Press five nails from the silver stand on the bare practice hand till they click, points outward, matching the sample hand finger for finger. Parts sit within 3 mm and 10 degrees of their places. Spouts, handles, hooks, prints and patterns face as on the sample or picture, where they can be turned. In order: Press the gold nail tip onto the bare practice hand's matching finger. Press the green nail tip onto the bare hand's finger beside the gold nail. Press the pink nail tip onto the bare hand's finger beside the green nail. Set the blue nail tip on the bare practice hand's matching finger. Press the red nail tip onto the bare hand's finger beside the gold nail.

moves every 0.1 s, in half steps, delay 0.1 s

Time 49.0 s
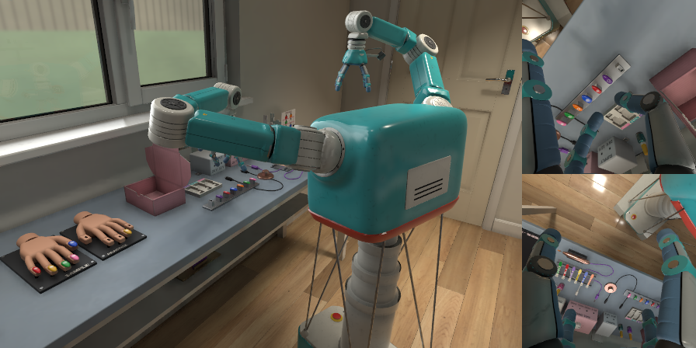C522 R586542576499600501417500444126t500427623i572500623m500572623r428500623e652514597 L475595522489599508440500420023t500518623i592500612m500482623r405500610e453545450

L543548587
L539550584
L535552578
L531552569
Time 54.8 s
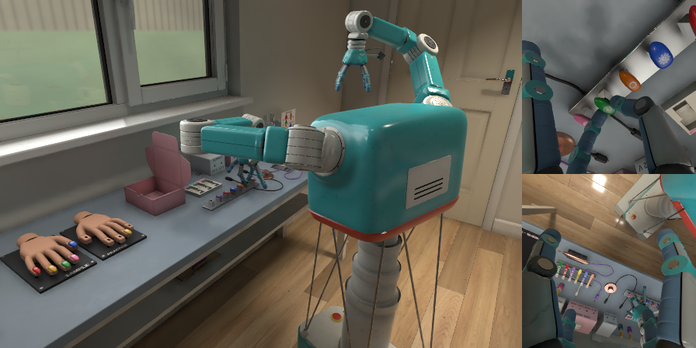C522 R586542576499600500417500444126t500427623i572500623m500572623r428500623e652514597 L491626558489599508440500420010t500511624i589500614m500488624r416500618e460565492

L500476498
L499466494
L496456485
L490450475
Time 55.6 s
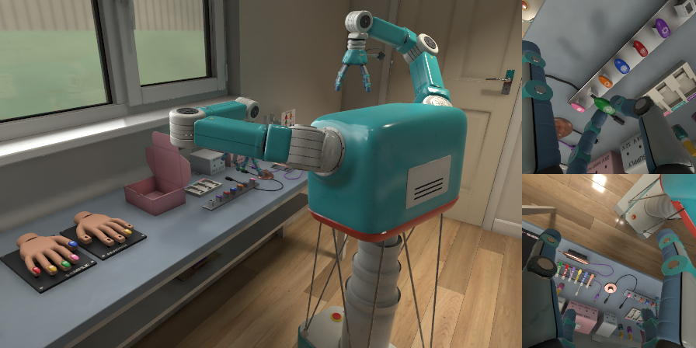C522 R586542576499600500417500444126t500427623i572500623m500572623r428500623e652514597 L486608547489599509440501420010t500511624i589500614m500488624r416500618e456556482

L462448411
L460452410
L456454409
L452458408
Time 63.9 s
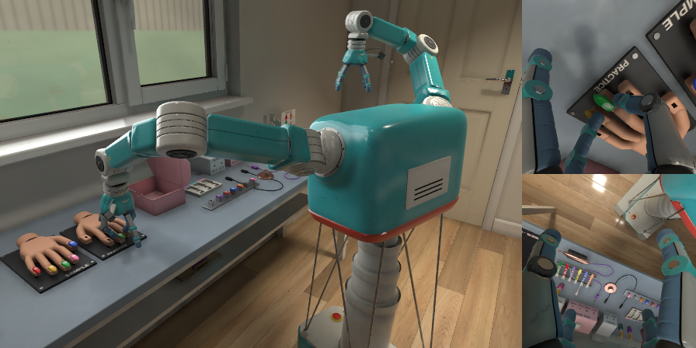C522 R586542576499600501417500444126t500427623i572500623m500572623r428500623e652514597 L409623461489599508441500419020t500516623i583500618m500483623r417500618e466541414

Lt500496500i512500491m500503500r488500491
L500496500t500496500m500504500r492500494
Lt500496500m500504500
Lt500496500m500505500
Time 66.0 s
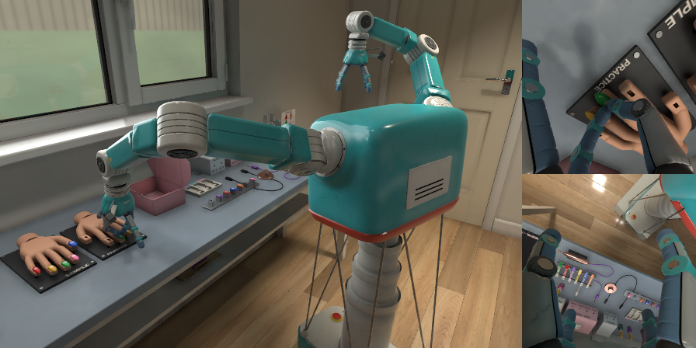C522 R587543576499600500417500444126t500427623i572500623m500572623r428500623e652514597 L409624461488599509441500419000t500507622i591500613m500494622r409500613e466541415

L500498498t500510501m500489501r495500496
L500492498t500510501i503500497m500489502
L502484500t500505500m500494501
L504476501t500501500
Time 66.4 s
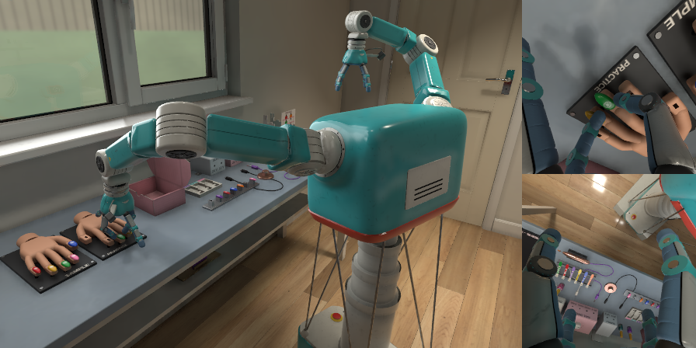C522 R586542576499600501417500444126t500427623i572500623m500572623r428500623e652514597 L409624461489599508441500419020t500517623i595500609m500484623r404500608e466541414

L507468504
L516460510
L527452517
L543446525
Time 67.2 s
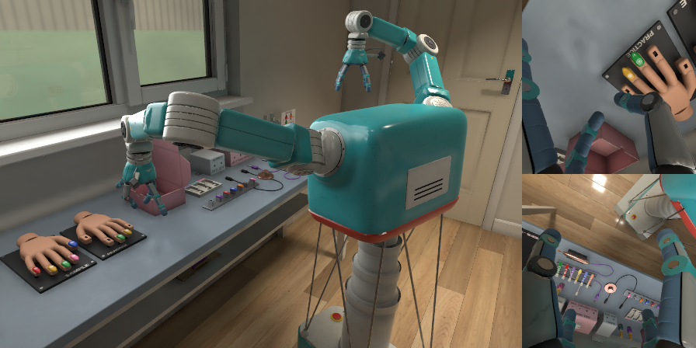C522 R586542576499600501417500444126t500427623i572500623m500572623r428500623e652514597 L425604471488599508441500419021t500517623i596500608m500483623r404500609e472535410

L581452557
L582460561
L581464567
L582472569
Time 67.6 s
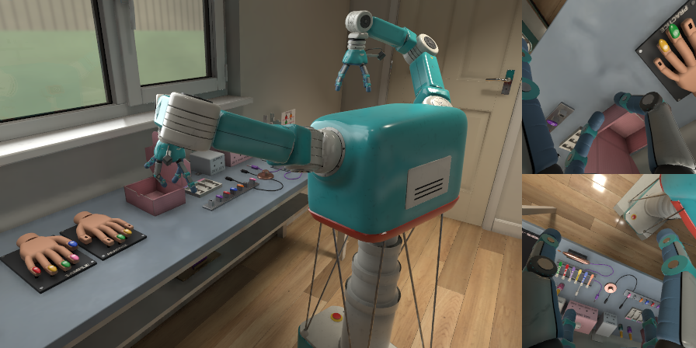C522 R586542576499600501417500444126t500427623i572500623m500572623r428500623e652514597 L443595484488599508441500419021t500517623i596500608m500483623r404500609e472535410

L579480573
L576488576
L575496582
L570504583
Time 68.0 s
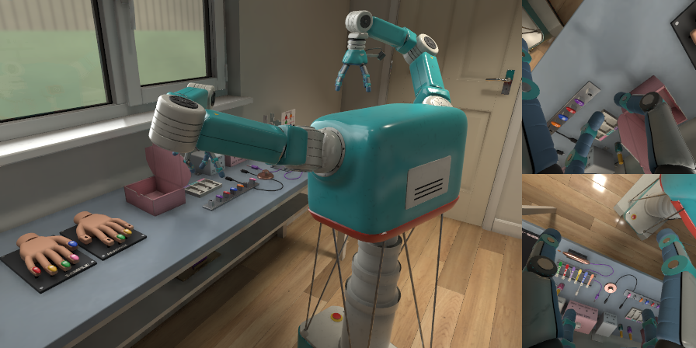C522 R586542576499600501417500444126t500427623i572500623m500572623r428500623e652514597 L460591500488599508441500419021t500517623i596500608m500483623r404500609e463539421

L566512586
L561520587e469526612
L559526588e480524617
L554530589
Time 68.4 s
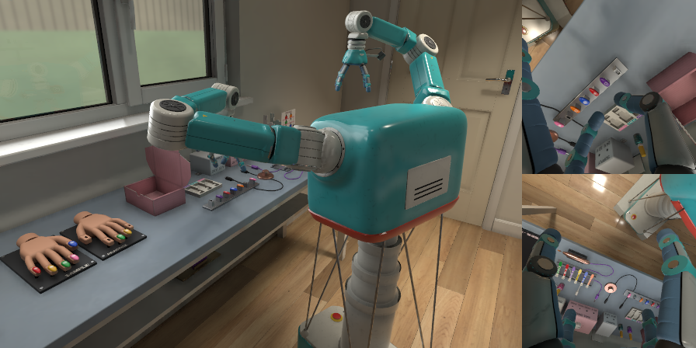C522 R586542576499600501417500444126t500427623i572500623m500572623r428500623e652514597 L474595520489599508441500419021t500517623i596500608m500483623r404500609e454545445

L551536588
L547542586
L545544585
L544546583
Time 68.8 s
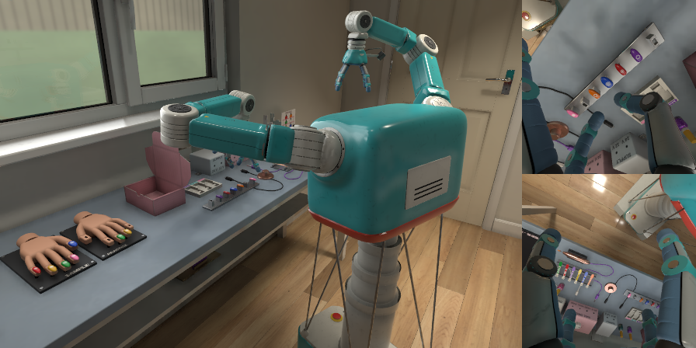C522 R586542576499600501417500444126t500427623i572500623m500572623r428500623e652514597 L485604540489599508441500419021t500517623i596500608m500483623r404500609e453552470

L541548578
L536546571
L532542563
L527536552e529518552
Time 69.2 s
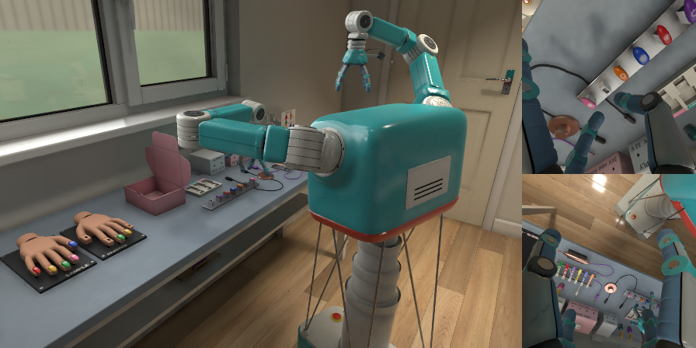C522 R586542576499600501417500444126t500427623i572500623m500572623r428500623e652514597 L493614557489599508441500419021t500517623i596500608m500483623r404500609e459560489

L521530540
L514520526
L511512515500502500500
hold
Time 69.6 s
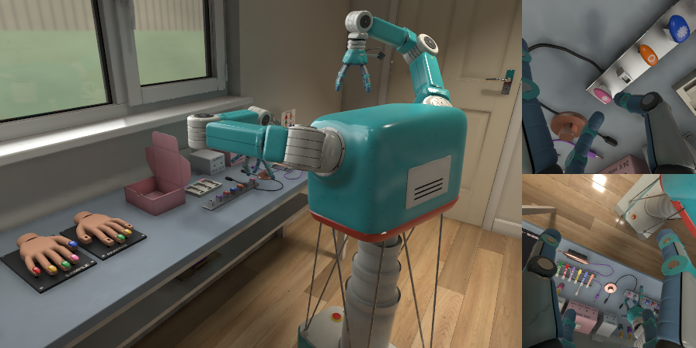C522 R586542576499600501417500444126t500427623i572500623m500572623r428500623e652514597 L497621565489599508441500419021t500517623i596500608m500483623r404500609e464564499

L502498500
hold
hold
L500500500
L498502501
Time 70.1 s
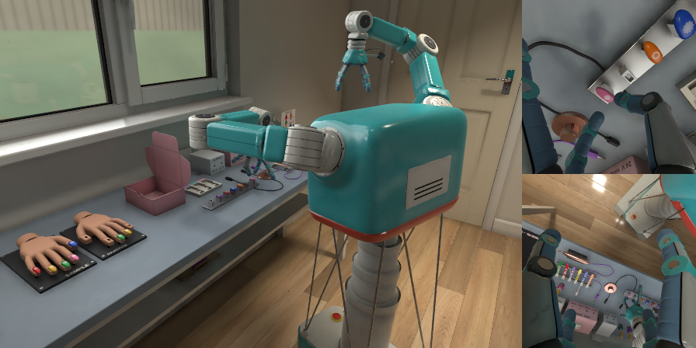C522 R586542576499600500417500444126t500427623i572500623m500572623r428500623e652514597 L497621565489599508440500420021t500517623i596500608m500483623r404500609e465564500

L498510500
L500516500
L502520500
L500520498
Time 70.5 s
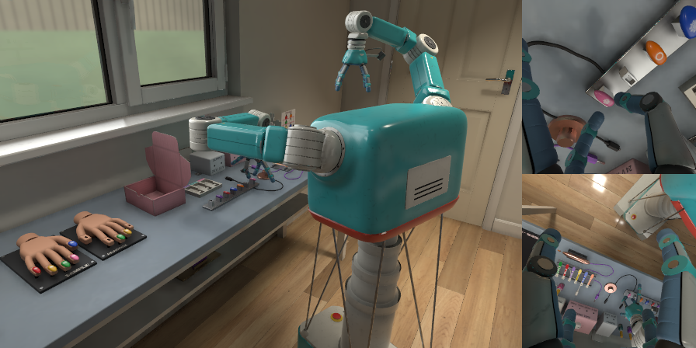C522 R586542576499600501417500444126t500427623i572500623m500572623r428500623e652514597 L497624566489599508440500420021t500517623i596500608m500483623r404500609e465566500

L500512498
L500504498
hold
hold
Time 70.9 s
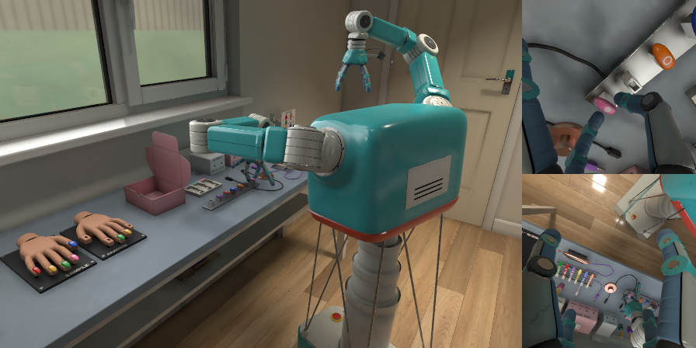C522 R586542576499600501417500444126t500427623i572500623m500572623r428500623e652514597 L497627566489599508440500420021t500517623i596500608m500483623r404500609e465567500

hold
Lt500495500m500505500
hold
Lt500495500m500505500
Lt500495500m500506500
Lt500495500m500505500
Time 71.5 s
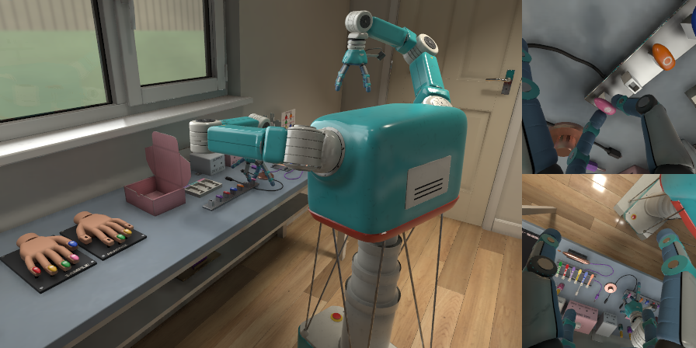C522 R586542576499600501417500444126t500427623i572500623m500572623r428500623e652514597 L497627566489599508440500420012t500513623i596500608m500487623r404500609e465568500

Lt500499499m500503498
Lt500496497i498500502m500508495r502500501
Li496500503r504500503
Lt500494497i495500504r505500504
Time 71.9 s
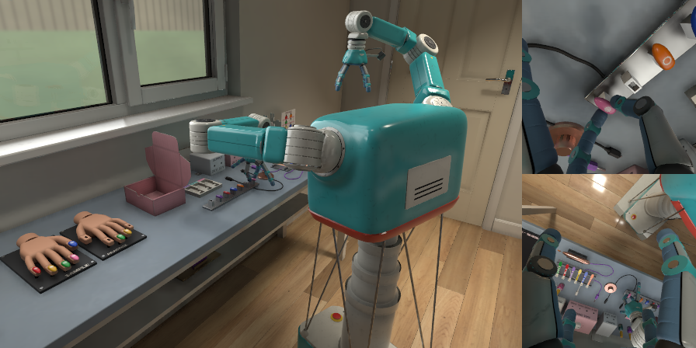C522 R586542576499600501417500444126t500427623i572500623m500572623r428500623e652514597 L497627566489599508440500420010t500511623i596500609m500489623r404500609e465567500

Li495500504m500507497r505500504
Li496500503r505500504
Li495500503r505500504
Lt500495498i495500503r506500504
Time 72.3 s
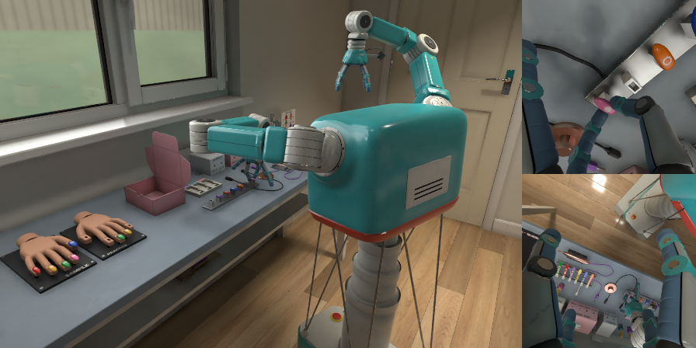C522 R586542576499600501417500444126t500427623i572500623m500572623r428500623e652514597 L497627566489599508440500420009t500511623i590500613m500489623r410500613e465567500

hold
L500494500
L500488500i498500501r503500501
L502484500
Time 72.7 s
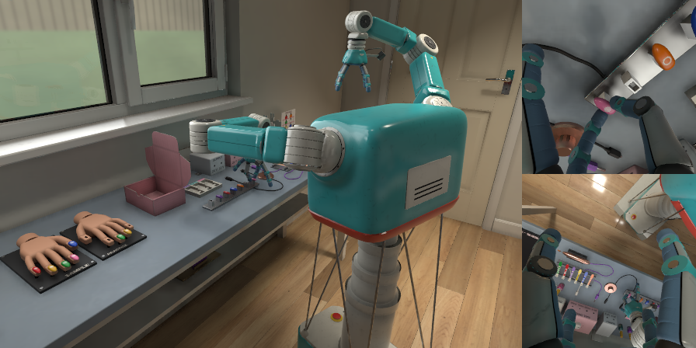C522 R586542576499600501417500444126t500427623i572500623m500572623r428500623e652514597 L497627566489599508440500420008t500510623i586500616m500489623r415500617e465567500

L500478498
L499470494
L497460489
L493452480
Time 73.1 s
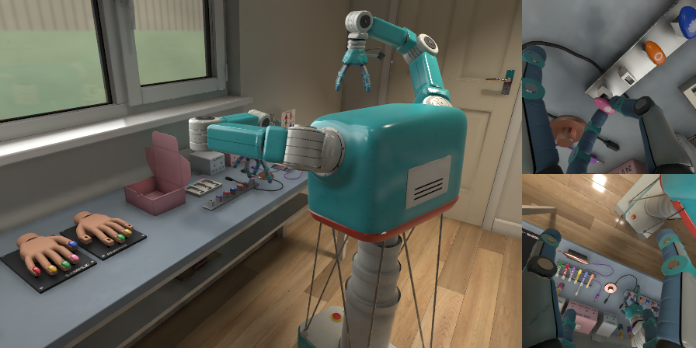C522 R586542576499600500417500444126t500427623i572500623m500572623r428500623e652514597 L497623565489599508440500420008t500510623i584500616m500489623r418500618e464565499

L486448466
L477446449
L469446433
L464448419
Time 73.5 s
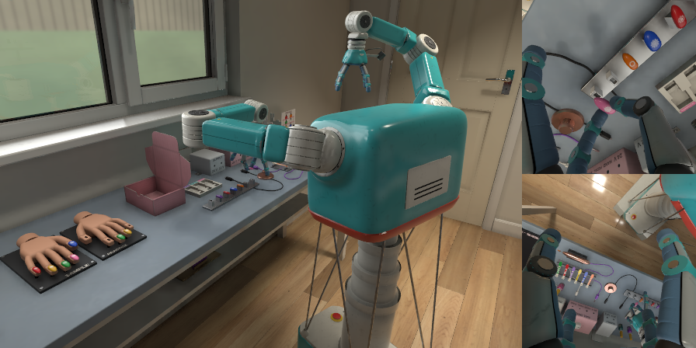C522 R586542576499600500417500444126t500427623i572500623m500572623r428500623e652514597 L493612558489599508440500420008t500510623i584500616m500489623r418500618e460559492

L460452412e468464410
L458454410
L456456409
L455458407
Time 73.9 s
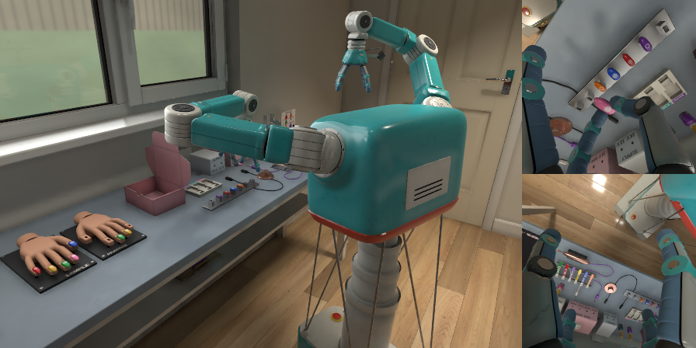C522 R586543576499600500417500444126t500427623i572500623m500572623r428500623e652514597 L485602540489599509440500420008t500510623i584500616m500489623r418500618e453552473

L453462406
L448466409
L444472410
L439480411
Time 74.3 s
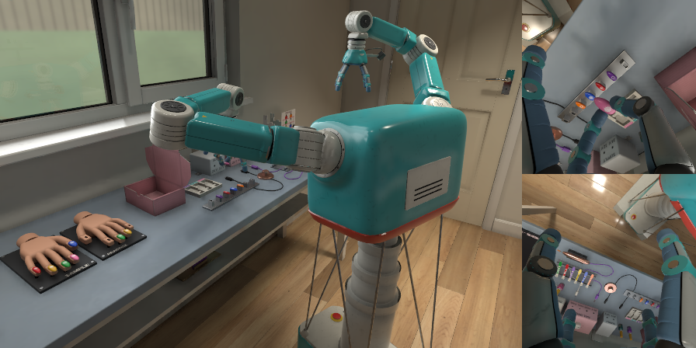C522 R586542576499600500417500444126t500427623i572500623m500572623r428500623e651514597 L474594519489599509440500420008t500510623i584500616m500489623r418500618e453546447

L432488414
L428496417
L424504422
L421512425
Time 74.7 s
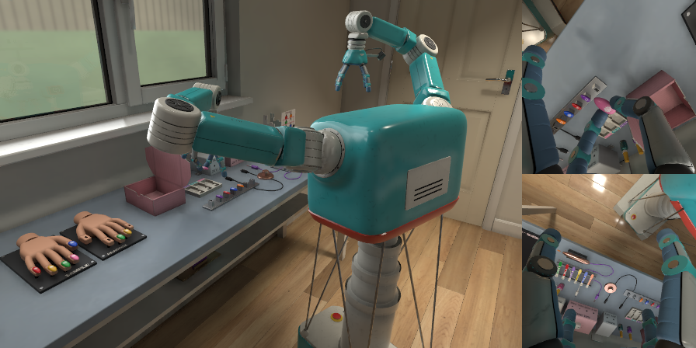C522 R586542576499600500417500444126t500427623i572500623m500572623r428500623e651514597 L459592500489599508440500420008t500510623i584500616m500489623r418500618e461540423

L418518429
L416522432
L417526435
L417530435
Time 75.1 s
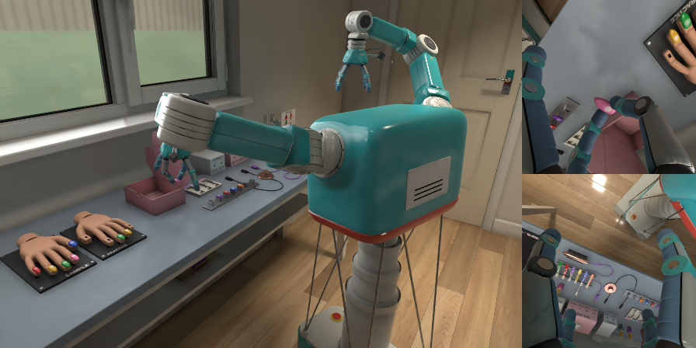C522 R586542576499600500417500444126t500427623i572500623m500572623r428500623e651514597 L441596485489599508440500420008t500510623i584500616m500489623r418500618e470536412

L417532437
L418534439
L423538442
L430540448
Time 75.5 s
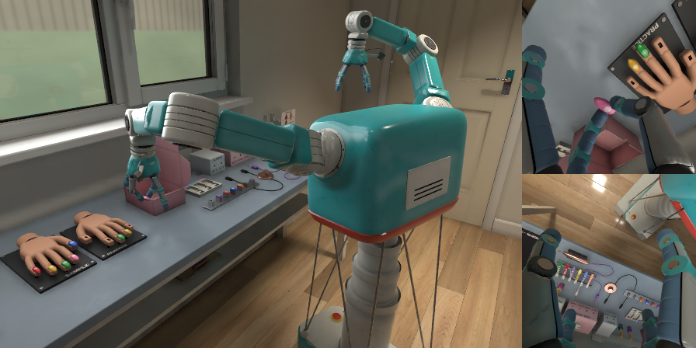C522 R586542576499600501417500444126t500427623i572500623m500572623r428500623e652514597 L423604471490599508440500420008t500510623i584500616m500489623r418500618e472535410

L438538452
L446536460
L458532469
L469528476500500502500
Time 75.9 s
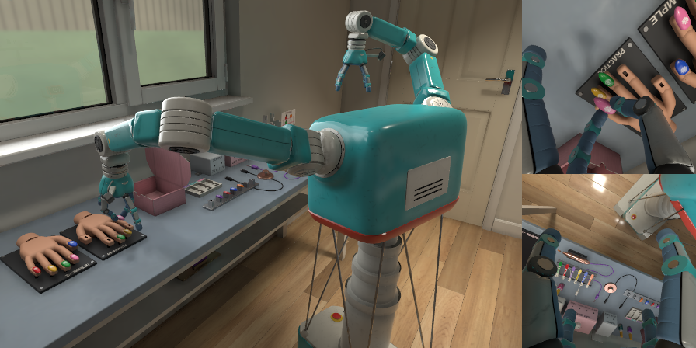C522 R586542576499600501417500444126t500427623i572500623m500572623r428500623e652514596 L408613461490599508440500420008t500510623i584500616m500489623r418500618e468538413

L478520482
L486512488
L495504495
L500500498
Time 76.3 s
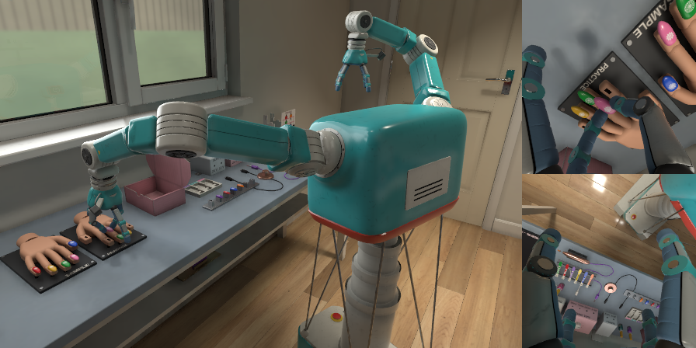C522 R586542576499600501417500444126t500427623i572500623m500572623r428500623e652514596 L403618457489599508440500420008t500510623i584500616m500489623r418500618e466541415

hold
hold
hold
L500498500500502500500
L500500500
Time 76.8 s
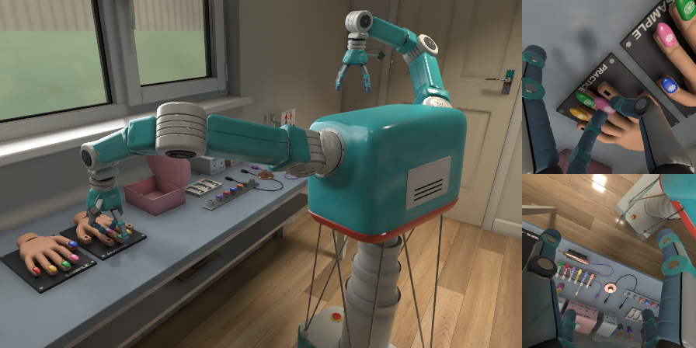C522 R586542576499600501417500444126t500427623i572500623m500572623r428500623e651514596 L403618457489599508440500420008t500510623i584500616m500489623r418500618e466541415

L500506498
L500512498
L500516500
L500516500
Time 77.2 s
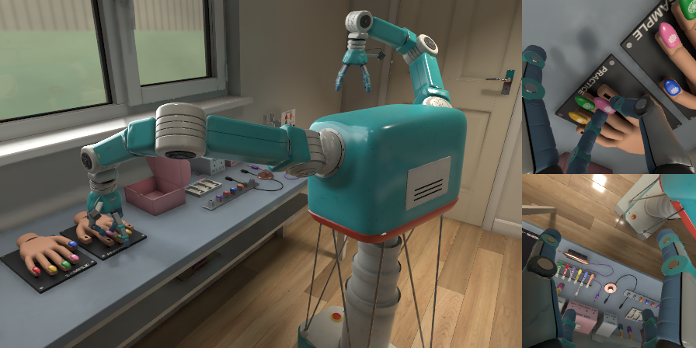C522 R586542576499600501417500444126t500427623i572500623m500572623r428500623e651514597 L403621457489599508440500420008t500510623i584500616m500489623r418500618e466541415

L500512498
L500508498
L502504499
hold
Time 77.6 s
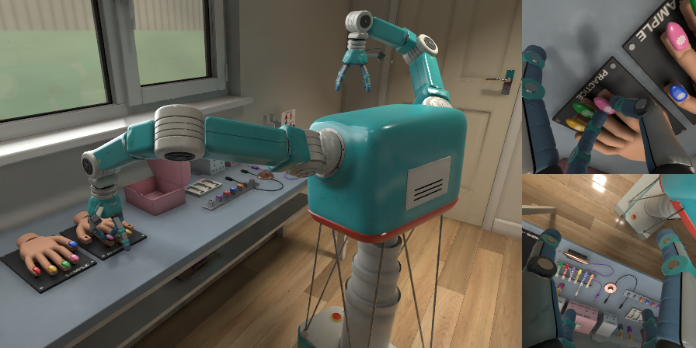C522 R586542576499600501417500444126t500427623i572500623m500572623r428500623e651514597 L403624457489599508440500420008t500510623i584500616m500489623r418500618e465542416

L500498500
hold
hold
hold
hold
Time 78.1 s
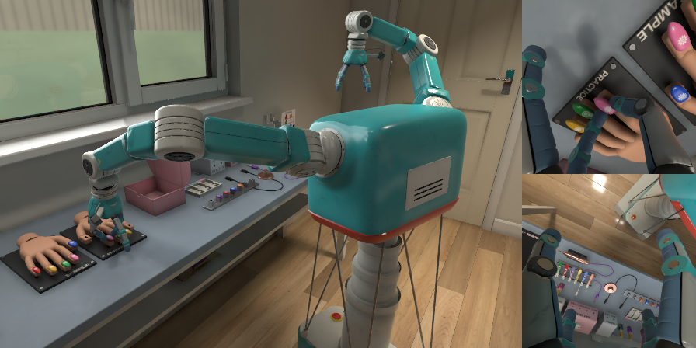C522 R586542576499600501417500444126t500427623i572500623m500572623r428500623e651514597 L403624457489599508440500420008t500511623i584500616m500489623r418500618e465543416

Lt500494497i500500501m500509496r500500501
L500500498t500493496i499500501m500510495r501500501
L502502499i497500502r503500502
L502502499i495500503m500510495r505500503
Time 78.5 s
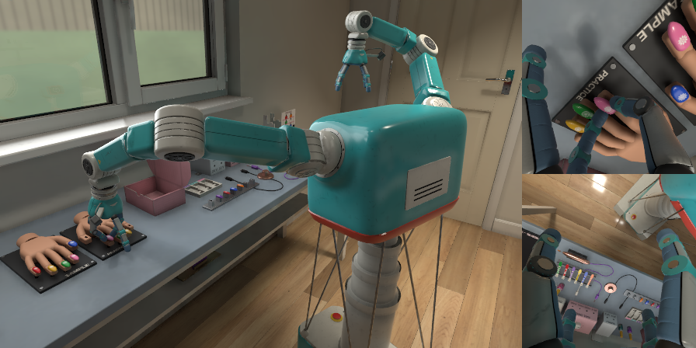C522 R586542576499600501417500444126t500427623i572500623m500572623r428500623e651514596 L403624457489599508440500420008t500510623i584500617m500489623r418500618e465543416

Li495500503r505500503
Li495500503r504500502
Li495500503
hold
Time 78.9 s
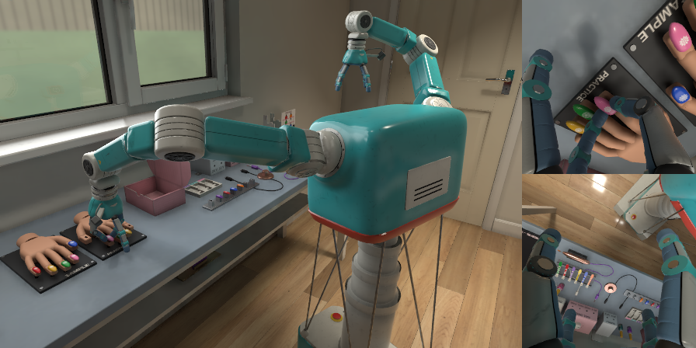C522 R586542576499600501417500444126t500427623i572500623m500572623r428500623e651514597 L403624457489599508440500420008t500510623i579500620m500489623r423500621e465543416

Lt500491496i498500501m500512494
L500502500t500487493m500518489
L500504500m500519489
L500506500r501500500
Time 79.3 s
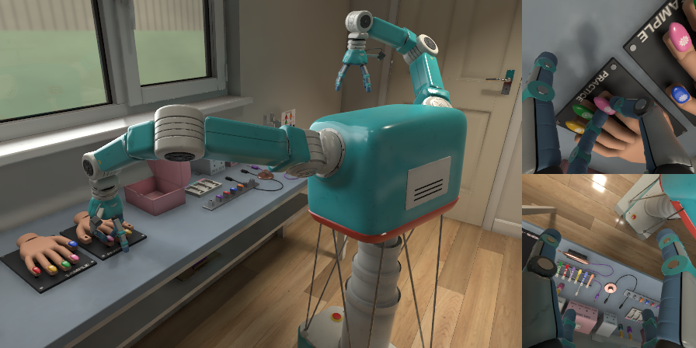C522 R586542576499600501417500444126t500427623i572500623m500572623r428500623e651514597 L403624457489599508440500420007t500510623i576500622m500489623r424500622e465543416

L502506499
hold
hold
hold
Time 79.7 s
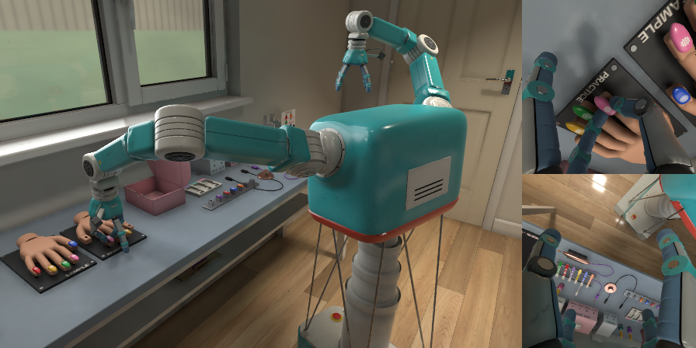C522 R586542576499600501417500444126t500427623i572500623m500572623r428500623e651514597 L403625457489599508440500420007t500510623i576500622m500490623r425500622e465543416

L500508500t500482488m500525482r499500500
L500510500t500480487m500527480
L500512500i499500500m500528480
Lr501500500
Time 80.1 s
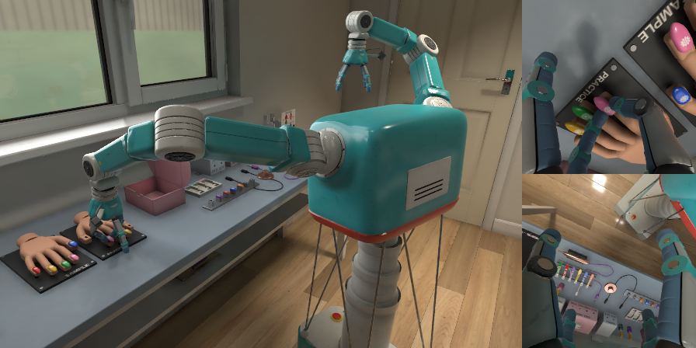C522 R587542576499600501417500444126t500427623i572500623m500572623r428500623e651514597 L403625457488599508440500420006t500509623i576500622m500490622r424500622e465543416

L502512499t500480487
hold
hold
hold
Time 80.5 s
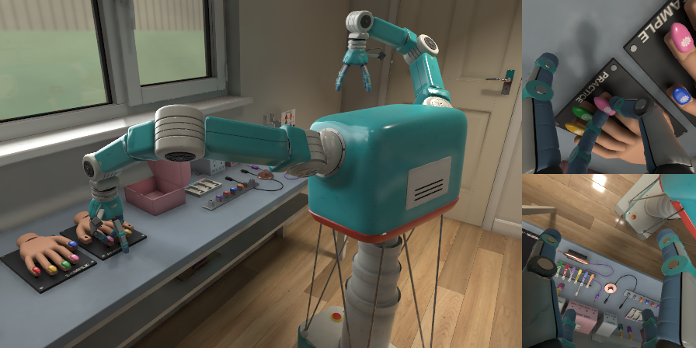C522 R587542576499600501417500444126t500427623i572500623m500572623r428500623e651514597 L403625457488599509440500420006t500509623i575500622m500490622r425500622e465543416

L500514500t500477484m500531476
L500518500t500477483m500532475
L502520499m500532474
L502520499t500477483
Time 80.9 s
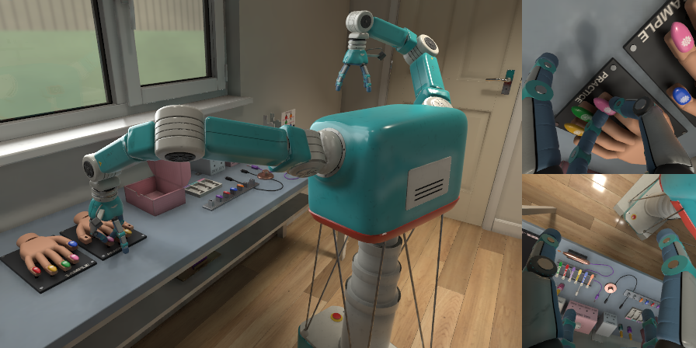C522 R587542576499600501417500444126t500427623i572500623m500572623r428500623e651514597 L403625457488599509440500420006t500509622i575500622m500490622r425500622e464543416

Lm500533473
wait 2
L502522499t500475481m500535470
L502524499m500535469
hold
L503526497499502498500
hold
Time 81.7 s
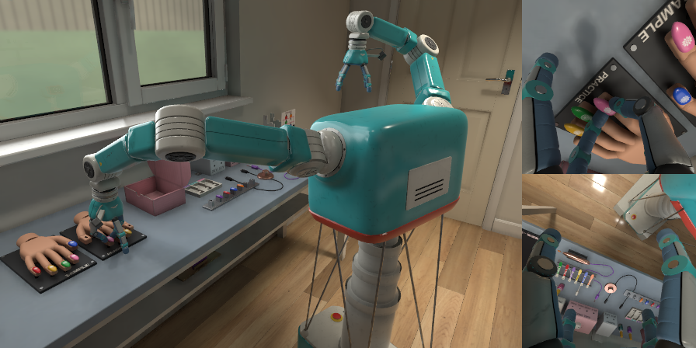C522 R587542576499600501417500444126t500427623i572500623m500572623r428500623e651514597 L403625457488599509440500420005t500509622i575500622m500490622r425500622e464543416

hold
L503522497t500480486m500529479
L502516499t500493496m500511494
L502510499t500501500m500499500
L500506498t500502500m500498500
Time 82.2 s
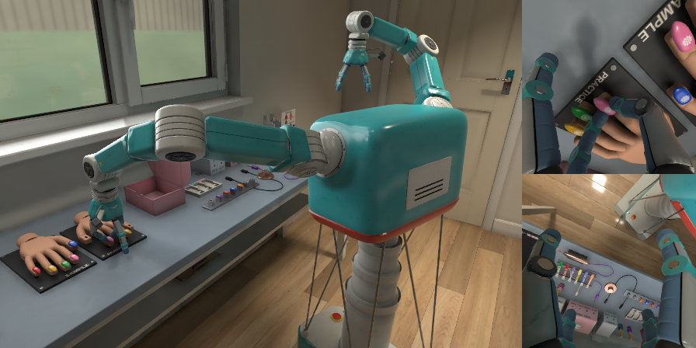C522 R587543576499600500417500444126t500427623i572500623m500572623r428500623e651514597 L403625457488599509439500420006t500510622i575500622m500490622r425500622e465543416

L500500498t500502499m500497500
L500494500t500503500m500497500
L500486500t500503500i503500499r497500499
L500482500i504500498r496500498
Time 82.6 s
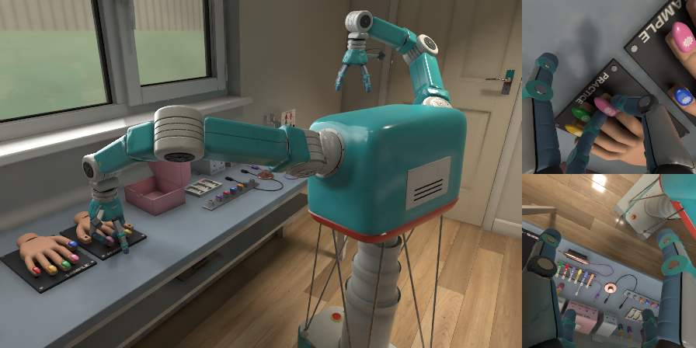C522 R586542576499600501417500444126t500427623i572500623m500572623r428500623e651514597 L403625457489599508439500421013t500513622i575500622m500487622r425500622e465543416

Li512500494m500498500r488500494
Lt500501501i514500492m500498501r486500492
L500498498t500501501i513500491r487500492
Li509500493r490500493
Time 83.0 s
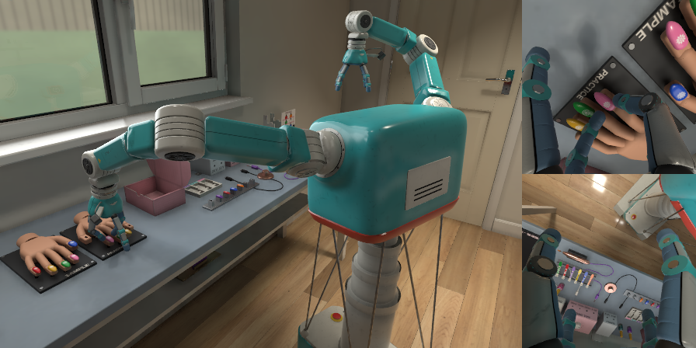C522 R586542576499600501417500444126t500427623i572500623m500572623r428500623e651514596 L403623457489599508439500421017t500515623i585500617m500485622r415500617e465542416

Lt500496500i508500494m500503500r493500494
Lt500495500m500505500
Lt500494500m500505500
Lt500495500m500505500
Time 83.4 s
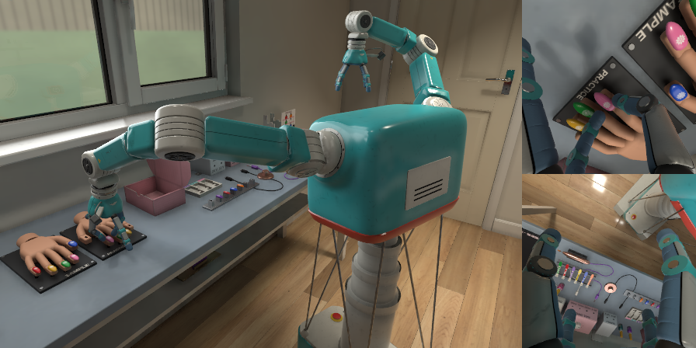C522 R586542576499600501417500444126t500427623i572500623m500572623r428500623e651514596 L403623457489599508439500421014t500513623i596500609m500486623r406500611e465542416

Lt500495500m500505500
Lt500495500m500505500
Lt500497500m500505500
Lt500498499m500502499
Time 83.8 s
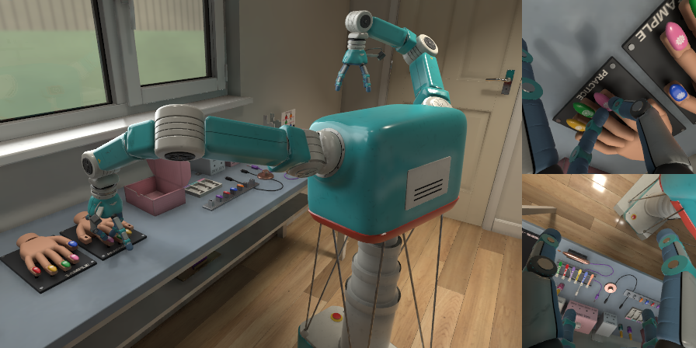C522 R586542576499600501417500444126t500427623i572500623m500572623r428500623e651514597 L403623457489599508439500421004t500508624i597500608m500491624r407500612e465542416

Lt500493495i498500502m500509494r497500498
Lt500493496i497500503r498500499
L502498499t500493497m500510495r499500499
Lm500509496
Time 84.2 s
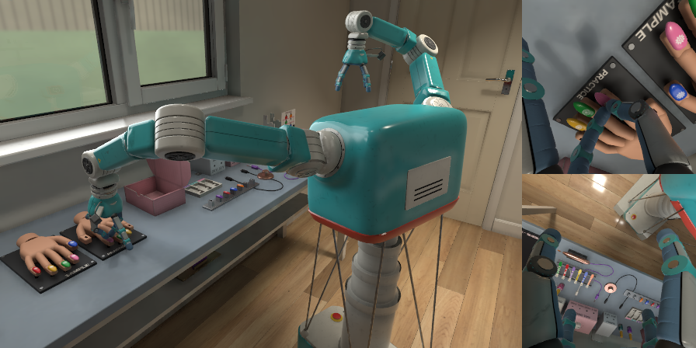C522 R586542576499600501417500444126t500427623i572500623m500572623r428500623e651514596 L403623457489599508439500421000t500505622i595500609m500493622r406500611e465542415

Lr501500500
L500502498i499500501
L500504498
L500510498
